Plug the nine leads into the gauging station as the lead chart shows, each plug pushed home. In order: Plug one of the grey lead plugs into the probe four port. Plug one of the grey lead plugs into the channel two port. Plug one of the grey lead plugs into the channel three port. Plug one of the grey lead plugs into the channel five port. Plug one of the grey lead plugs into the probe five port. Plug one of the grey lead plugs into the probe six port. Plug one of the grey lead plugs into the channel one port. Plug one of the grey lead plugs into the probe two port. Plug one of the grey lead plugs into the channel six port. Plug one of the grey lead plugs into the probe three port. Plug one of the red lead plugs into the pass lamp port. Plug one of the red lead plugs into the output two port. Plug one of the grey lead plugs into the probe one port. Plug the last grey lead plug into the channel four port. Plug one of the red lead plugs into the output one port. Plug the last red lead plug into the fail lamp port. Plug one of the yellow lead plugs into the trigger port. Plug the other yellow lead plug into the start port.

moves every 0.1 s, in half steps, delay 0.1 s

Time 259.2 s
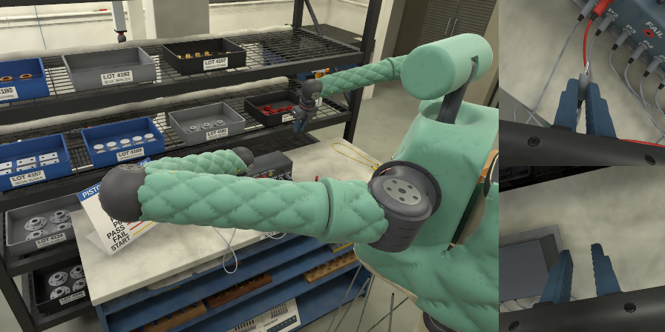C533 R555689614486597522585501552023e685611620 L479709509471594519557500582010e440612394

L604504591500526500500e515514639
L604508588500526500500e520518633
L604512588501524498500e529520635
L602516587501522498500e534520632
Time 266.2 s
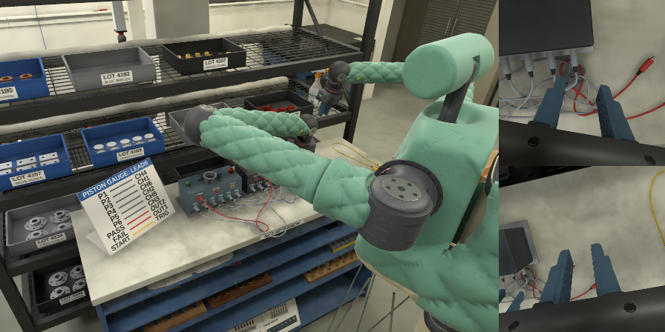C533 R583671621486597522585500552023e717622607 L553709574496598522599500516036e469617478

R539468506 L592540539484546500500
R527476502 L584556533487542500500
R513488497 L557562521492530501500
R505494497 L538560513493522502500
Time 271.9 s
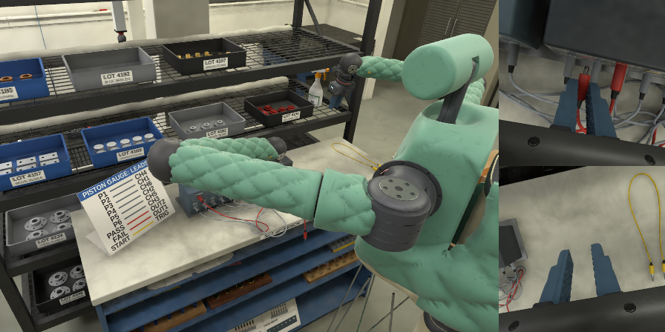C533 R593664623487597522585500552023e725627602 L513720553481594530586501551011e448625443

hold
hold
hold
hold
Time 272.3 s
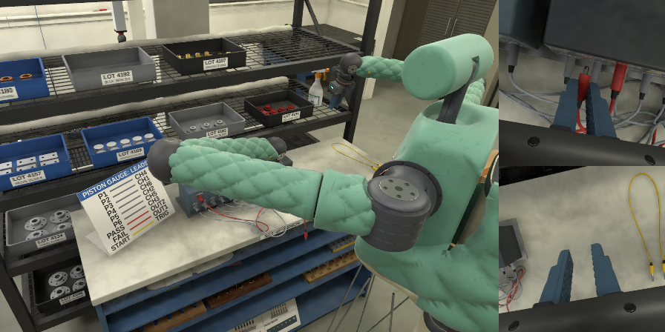C533 R593664623487597522585500552023e725627602 L513720553481594530586501551011e449625443

hold
hold
L497496503
L496496507
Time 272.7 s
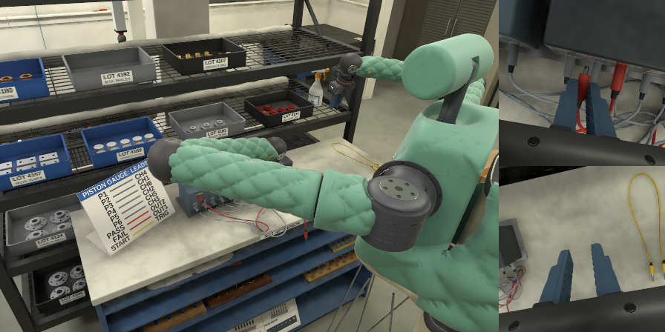C533 R593664623487597522585500552023e725627602 L513720553481594530586501551011e448625443

L495496509
L494498508
L494498508
L495496506
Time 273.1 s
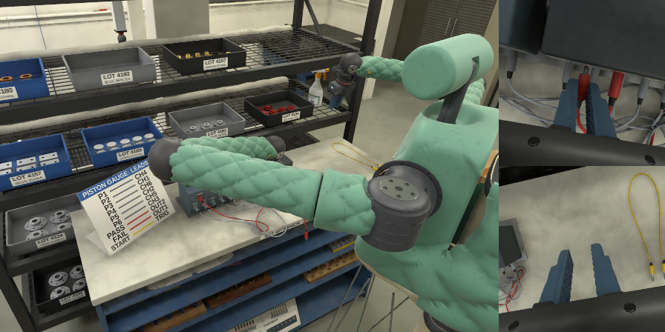C533 R593664623487597522585500552023e725627602 L511720555481594529586501552011e449625444

L496498505
hold
hold
L499498502
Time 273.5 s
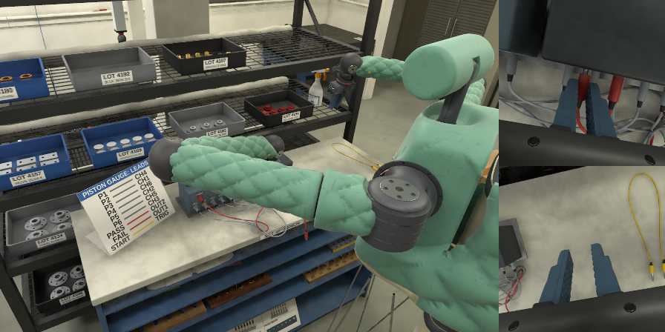C533 R593664623487597522585500552023e725626602 L511720555482594529586501552011e449625444

hold
hold
L495498506e505502512
L494498511e504500511
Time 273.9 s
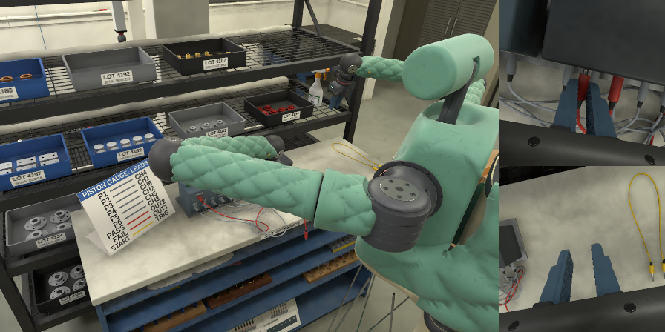C533 R593664623487597522585500552023e725626602 L511720555482594529586501552011e449625445

L491498514e504502511
L489498517e504504511
hold
hold
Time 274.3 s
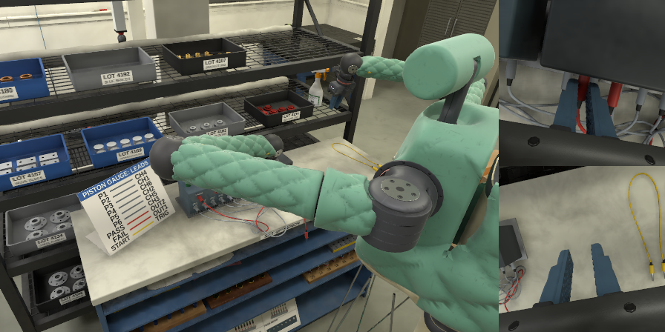C533 R593664623487597522585500552023e725626602 L510720556482594528586501551011e449624446

L494498511
hold
L494498511504500501500
hold
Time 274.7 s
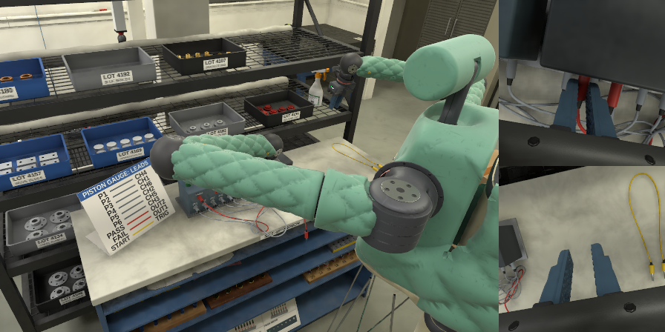C533 R593664623487597522585500552023e725626602 L510720556482594528586501552011e450624446

hold
L496498505
L500498500506500502512
L501498498
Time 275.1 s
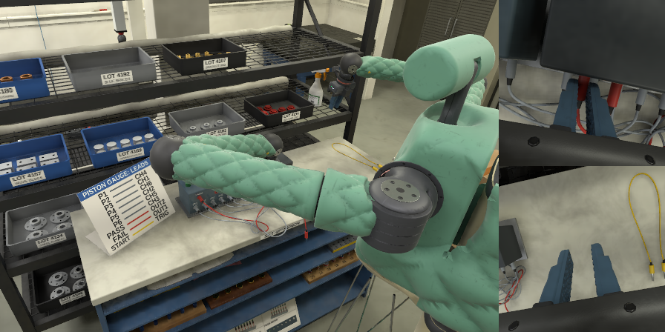C533 R593664623487597522585500552023e725627602 L510720556482594528586501552011e450624446

hold
hold
hold
hold
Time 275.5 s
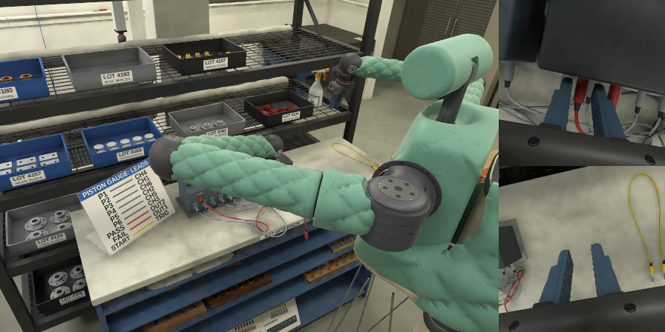C533 R593665623487597522585500552023e725627602 L510720557482594530586500552023e449625445

hold
hold
L500498497
R499498494500502500503 L501494496
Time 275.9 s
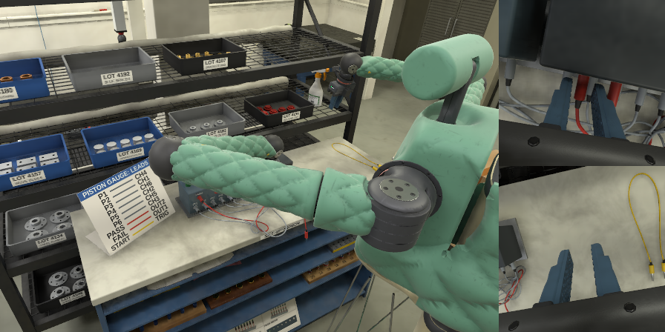C533 R593664623487597522585500552023e725627602 L510720557482594530586500552023e449625445

R496504483500508500500 L505480491
R488514467500514500500 L507460485500498500500
R480526445500528500500 L504432473498492499500
R473536429498542499500 L498410462497486497500
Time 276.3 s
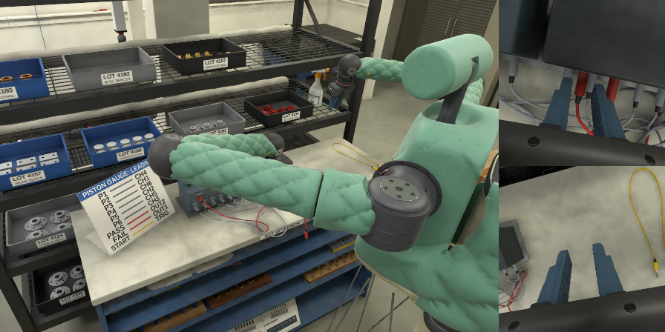C533 R591667619488597522589500546026e722625604 L511715555481594530585500552023e448620443

R469542418498556499500 L478396451497476497500
R467546414498564499500e413452545 L463390444495466496500
R469544418497570500500e411454546 L453392441494458495500
R471538425497572500500e408458543 L452392442494456495500
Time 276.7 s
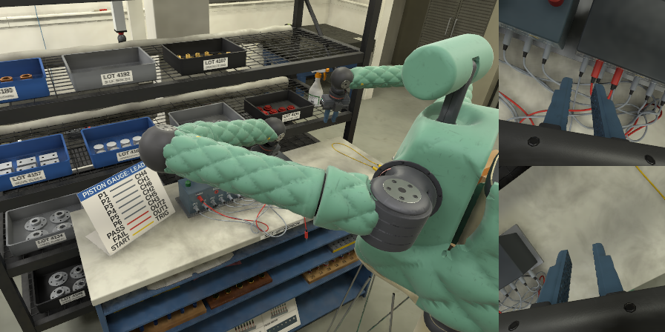C533 R586675605497597524599499513026e712619610 L507697547479595525576500565023e446611435

R473542423497576500500 L455394442495458493500
R473538426497576500500 L458400444497462495500e498446446
R475536430496576502500 L461414453497470497500e498456455
R475536433497576503500 L471428460497480497500e499470463
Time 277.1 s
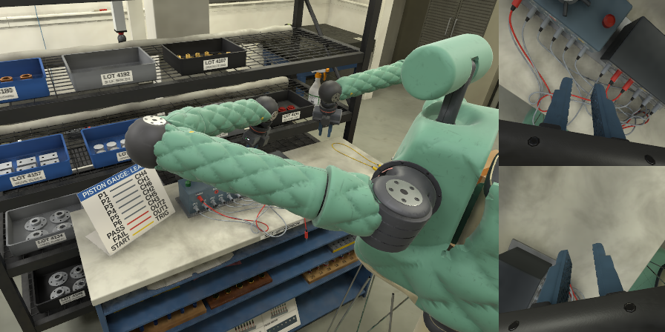C533 R580684590509597521592499462026e693612618 L498676536477596516555499584023e445599422

R475536433497576503500 L480448471497488497500e499482473
R475534433497576503500 L485466480498492499500
R475534433497576503500 L493482489
R477536434499576502500e423502515
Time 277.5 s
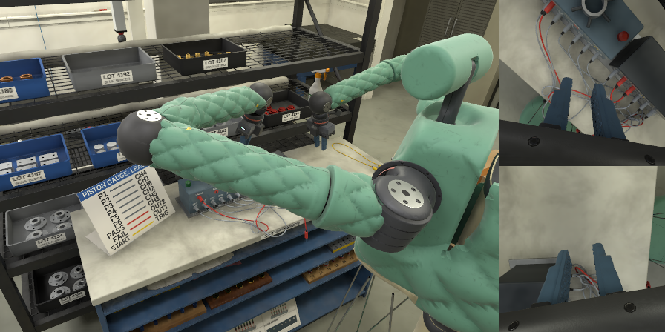C533 R574692577517598512559500419026e676610623 L493665530477597512545500589023e444593414

R475536433500578503500e423504512
R475534433500576503500e430512510
R474536427499578504500e436514509 L501496496
R473536429499578504500
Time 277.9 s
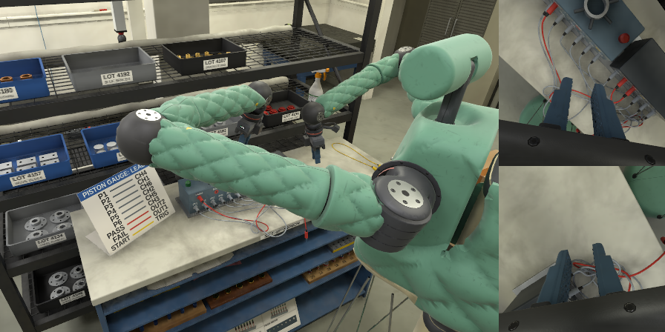C533 R568701562519598500503500400026e659612625 L492665529477597511545500590023e445593414

R473536429500576503500
R473540426500574503500
R471542422502572504500e428530503
R470544421502570504500e420528499
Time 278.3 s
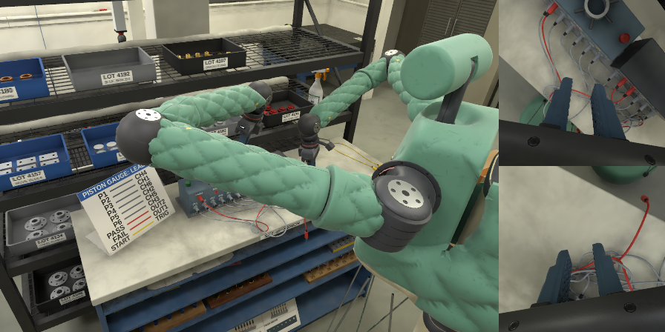C533 R563708549515599492457500410026e650615626 L492664529477597511545500590023e445592414

R468546419503566503500
R468550419502564501500
R473548432502550501500
R482548446500538503500
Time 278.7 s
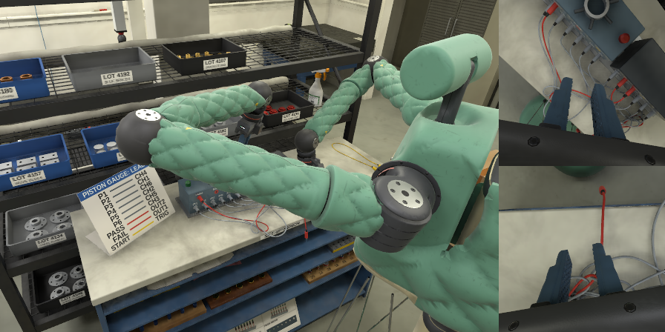C533 R557718534509599488420500439026e633622626 L492664529477597511545500590023e445592414

R491540470500520503500e462530492
R497532485499510502500e481518498
R499516494e490512497
R501504496500500500500e496508499
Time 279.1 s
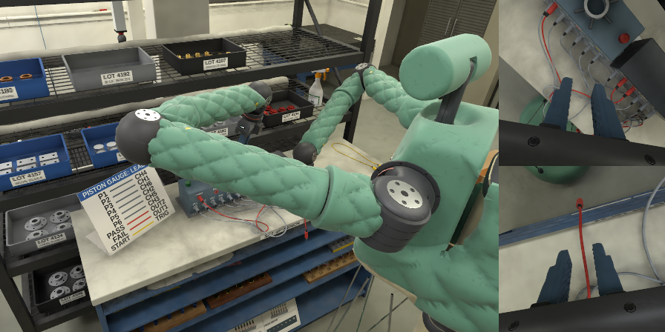C533 R554727527506599487411500455026e625629625 L492664529477597511545500589023e445592414

Re497502500
hold
hold
hold
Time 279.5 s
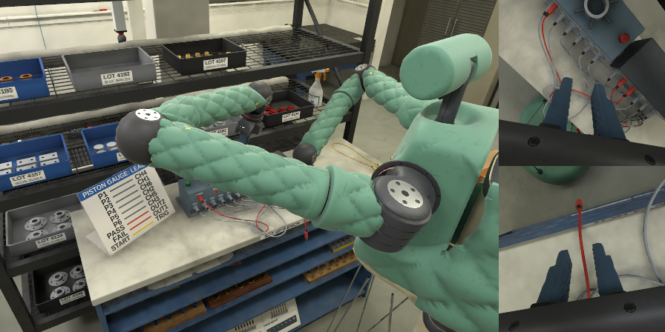C533 R554728526506599487411500455026e624630625 L492664529477597511545500590023e445592414

R503510497502500501492
R502524494
R505538491
R503542490501500498500
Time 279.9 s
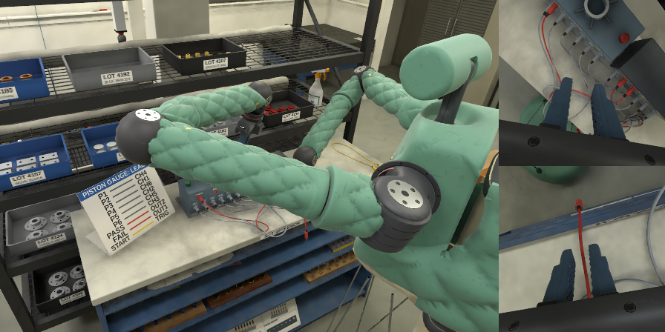C533 R554731526506599487411499455018e624631624 L492664529477597511545500590023e445592414

R502536491
R501524493
R504510495
hold
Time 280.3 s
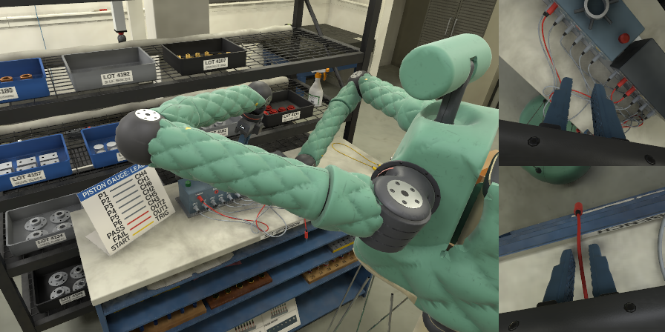C533 R554738525507599488411500455018e622637624 L492665529477597511545500590023e445592414

hold
R500498497502500501482
hold
hold
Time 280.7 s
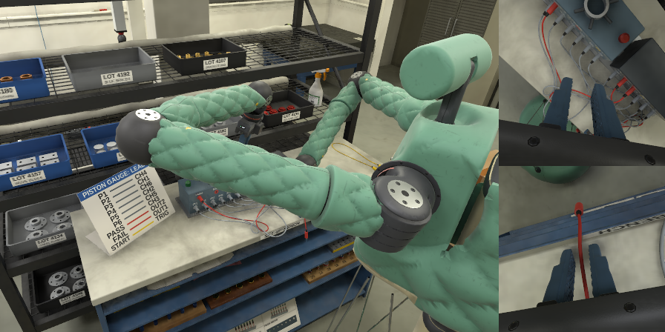C533 R555739525506599488411500455016e622637624 L492664529477597511545500590023e445592414

hold
hold
hold
hold
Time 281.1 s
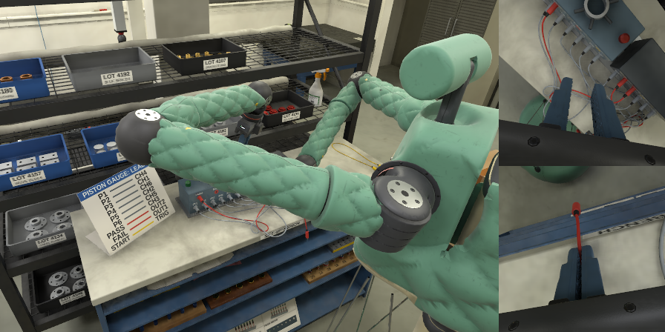C533 R555739525506599488411500455003e622637624 L492664529477597511545500590023e445592414

hold
hold
hold
hold
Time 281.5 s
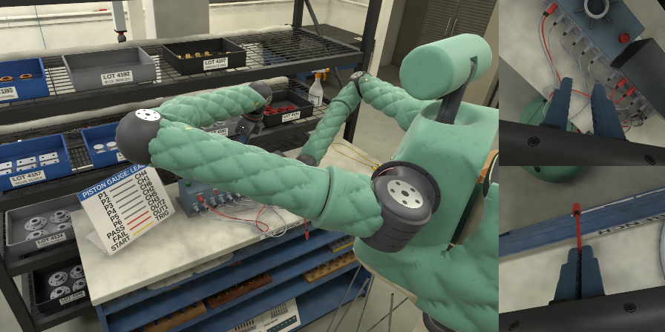C533 R555739525506599488411500455003e622637624 L492664529477597511545500590023e445592414

hold
hold
hold
R501478498495498496500e500480503
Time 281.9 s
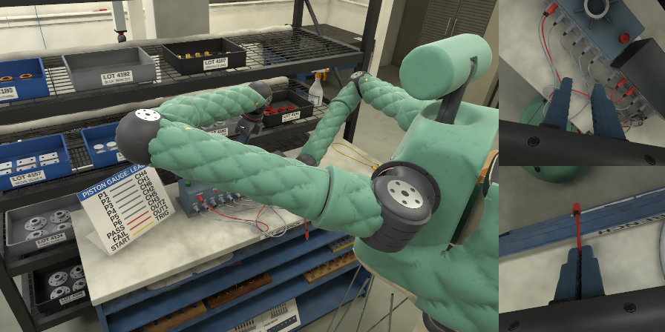C533 R555739525506599488411500455003e622637624 L492664529477597511545500590023e445592414

R500458503489494494500
R501442508482486490500
R507442511477478487500
R512444517479466485500
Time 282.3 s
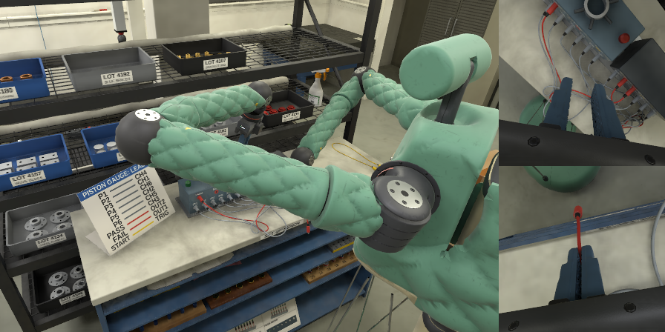C533 R555731526512597480414500449003e625632625 L492664529477597511545500590023e445592414

R518456525481454485500
R518466528486448486500e493480499
R520474529489446485500e483480499
R523482532492442488500e478482498
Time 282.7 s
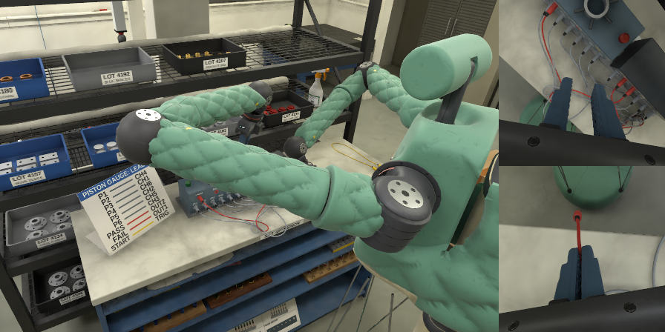C533 R558723532529592475434500425003e629627625 L492664529477597511545500590023e445593414

R526490532495442491500
R529494534498444493500
R529498537499444494500
R529500540501444496500
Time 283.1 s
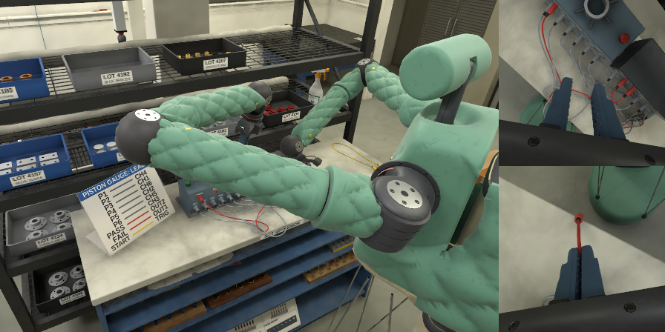C533 R564721539543589486470500405003e626624625 L492664529477597511545500590023e445592414

R529500540501444496500
R529500537501444496500e493488499
R528502536501444496500e490486500
R523504532501442498500e485486496
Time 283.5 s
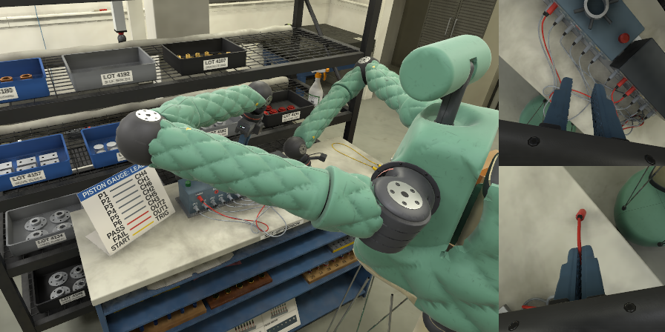C533 R569722548547588504509500400003e626622625 L492665529477597511545500590023e445593414

R517508524500442500500
R505532509498448506500
R491544495495458512500
R481556485493468515500
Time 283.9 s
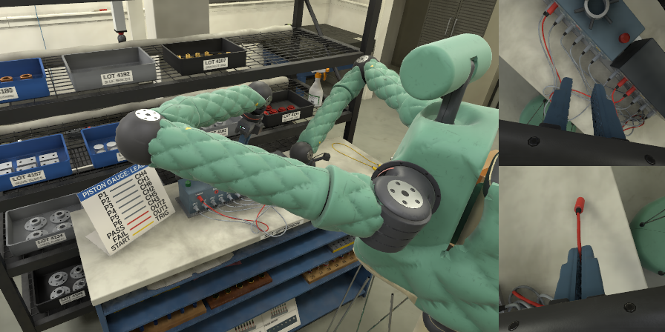C533 R572726552540589520546499411003e625620625 L492664529477597511545500590023e445592414

R478554479492478516500
R481542479491486514500
R485528480494494511500e487518497
R493512486
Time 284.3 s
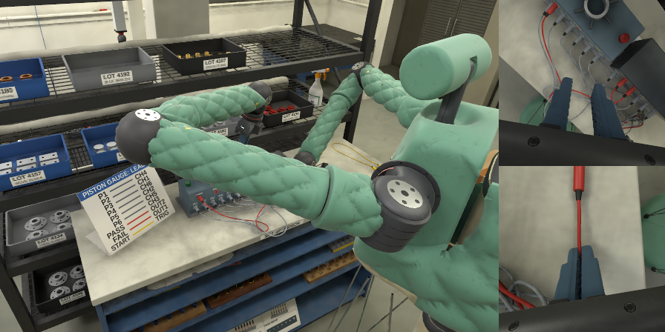C533 R568736549529594520558500419003e622627624 L492665529477597511545500590023e445592414

R498502493
hold
hold
R500498497500500500519
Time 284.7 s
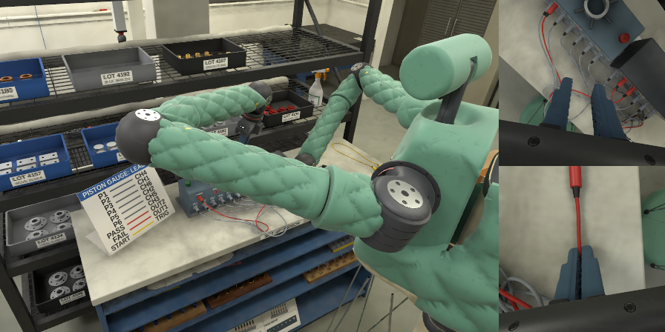C533 R567738548527594520558500419003e621628624 L492664529477597511545500590023e445592414

hold
hold
hold
hold
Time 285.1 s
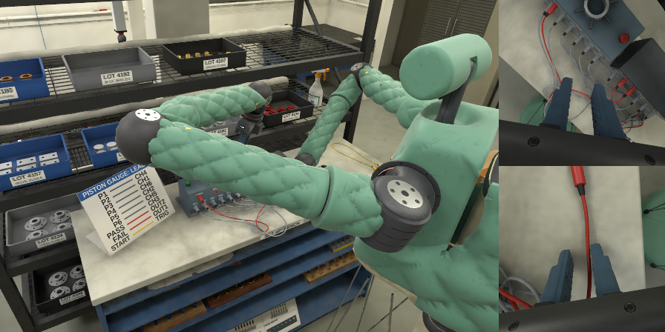C533 R567738548527594520558500419022e621628624 L492664529477597511545500590023e445592414

hold
R516496503500500500503
R531496507
R544496510e553516508
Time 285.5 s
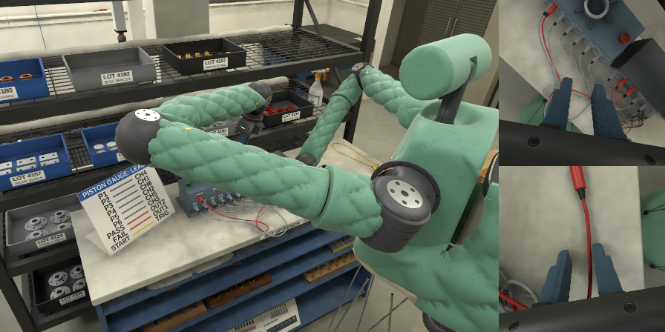C533 R570738549527594519558500419025e624628625 L492665529477597511545500589023e445592414

R546498510e566532508
R542498509e559524507
R532498508e539510503
Re514502501
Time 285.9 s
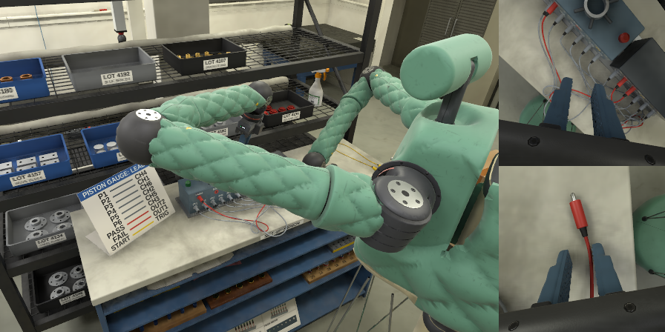C533 R578738551527594519558500419025e636632626 L493664529477597511545500590023e445593414

R504496498
hold
hold
hold
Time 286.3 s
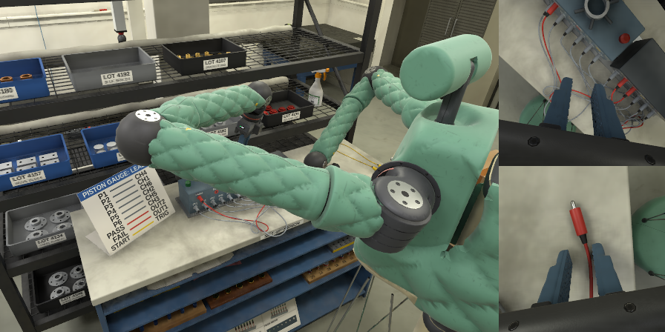C533 R578738551528594519558500419025e637632626 L492665529477597511545500590023e445593414

hold
R501498498
R501498498
hold
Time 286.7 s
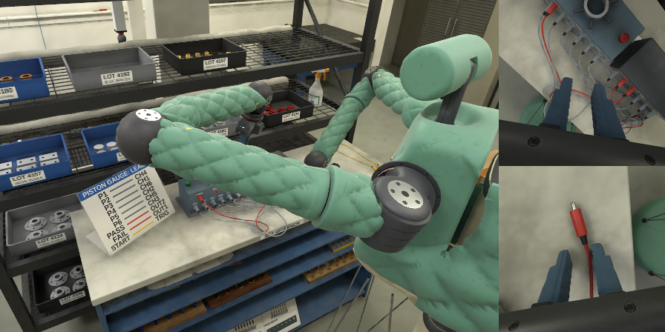C533 R578738551527594519558500419025e637632626 L493664529477597511545500589023e445593414

R503498497
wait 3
R510498503502496501500
R521498509503494500500
R530498514501490498500e543512502
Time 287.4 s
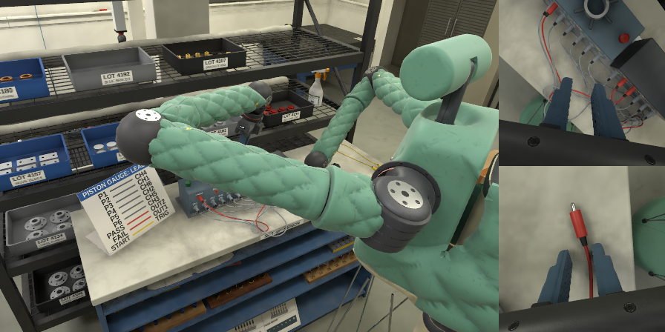C533 R580738552527594520560500420025e640632626 L492665529477597511545500589023e445593414

R531498515501490498500e552524499
R525500510500492500500e544518500
R513498503
R504498498
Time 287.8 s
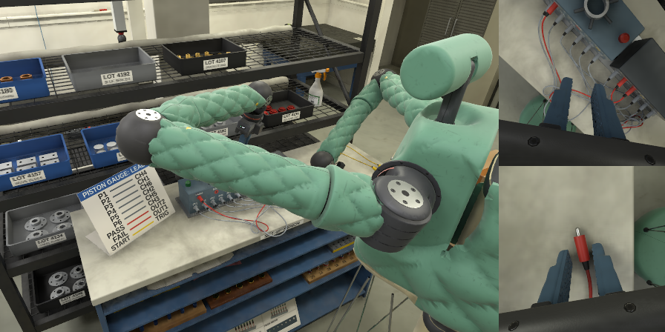C533 R585738555526594522564500423025e649635626 L493664529477597511545500590023e445593414

hold
R500498497500500500475
hold
hold
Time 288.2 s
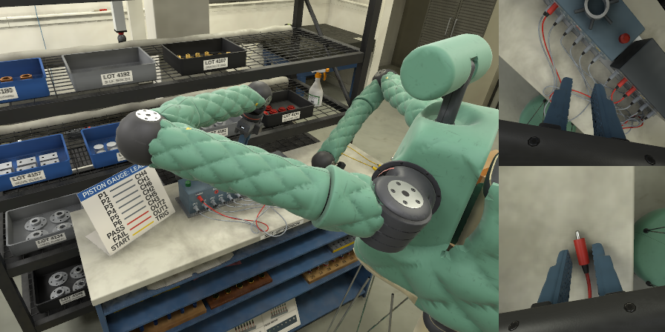C533 R585738555526594522564500423025e649635626 L492665529477597511545500590023e445593414

hold
hold
hold
hold
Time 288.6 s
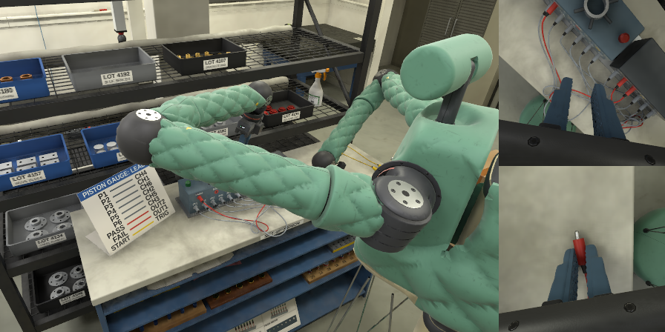C533 R585738555526594522564500423011e649635626 L492664529477597511545500589023e445593414

hold
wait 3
R496480499501500496500 L488498480
R487458503499500492500 L473498460
R471432507497498487500 L450498428
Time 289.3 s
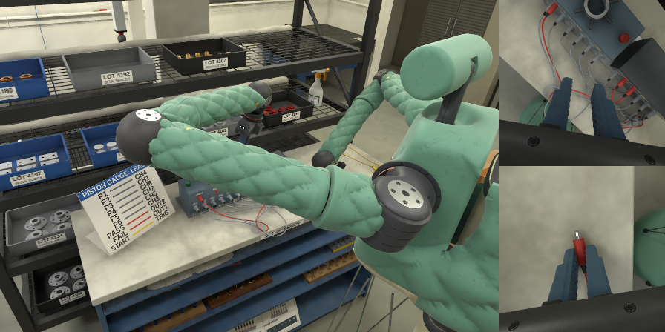C533 R585737555527594522564500423011e649634626 L492664529477597511545500590023e444593413

R454418509496494486500 L434496407e488518389
R435418506497486487500 L423496390e493520367
R419422504499474489500 L416498382e500522358
R407436496499462494500 L414500378500500500500e510526353
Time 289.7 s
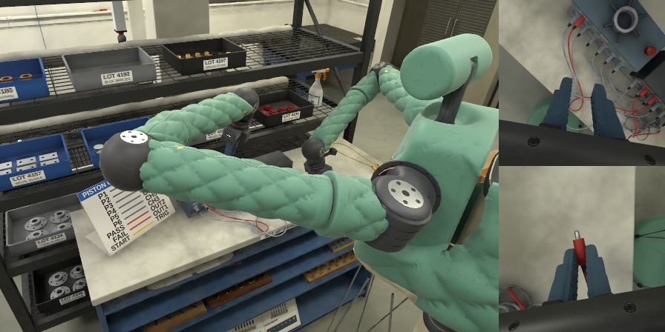C533 R577723557533592521568492427011e642626627 L479664512477597512545500589023e442595390

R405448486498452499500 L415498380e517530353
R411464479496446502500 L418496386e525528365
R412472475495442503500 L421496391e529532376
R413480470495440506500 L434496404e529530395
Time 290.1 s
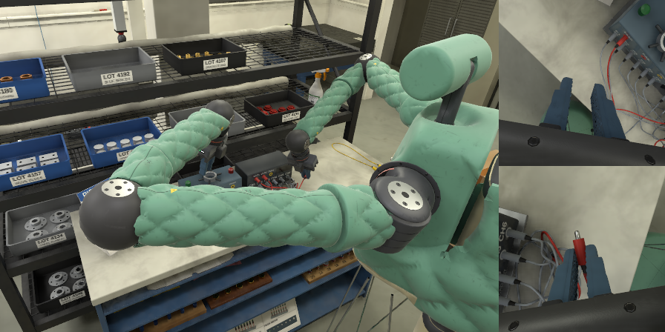C533 R557712555528591530587489452011e624618624 L461665488477597512545499589023e446600358

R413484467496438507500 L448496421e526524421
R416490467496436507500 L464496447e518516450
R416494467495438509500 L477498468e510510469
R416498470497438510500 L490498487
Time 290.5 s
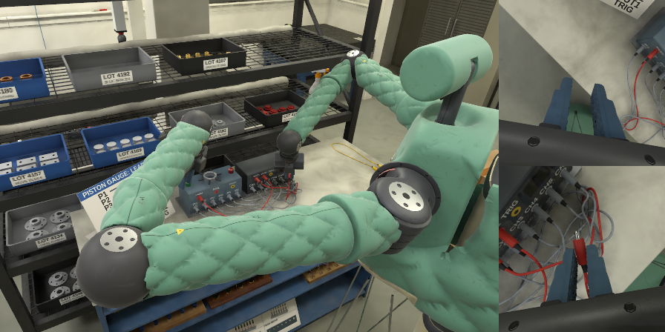C533 R539709548510593535600492494012e609614621 L449664471477597512545499589023e453605338

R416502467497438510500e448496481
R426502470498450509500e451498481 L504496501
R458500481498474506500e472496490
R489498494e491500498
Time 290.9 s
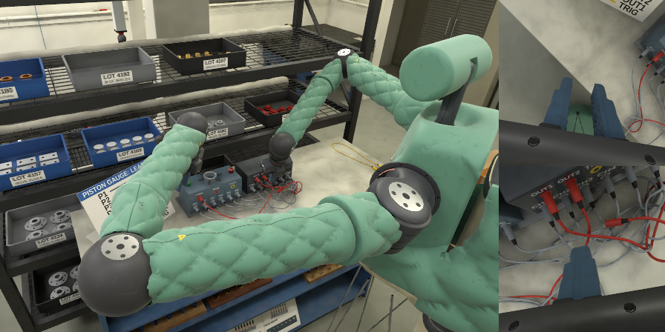C533 R520709541489594533593498537000e597612617 L447665469477597512545500589023e454606336

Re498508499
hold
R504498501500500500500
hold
